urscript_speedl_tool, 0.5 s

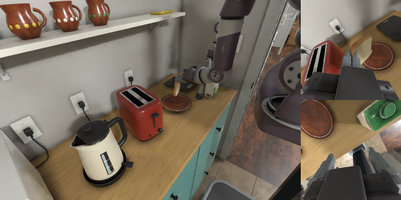R 332 351 767, 0 100 0, 91 0 41, 94. L 120 340 668, -56 43 71, 79 54 30, 7. Camera 588, -4 56 83, 100 7 0

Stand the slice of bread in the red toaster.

speedl(in_tool([0.000, 0.000, 0.000, 0.00, 0.00, 0.00]), a=5) # right
rq_move(0) # right
speedl(in_tool([0.050, -0.109, -0.024, -0.05, -0.19, -0.63]), a=5) # left
rq_move(233) # left
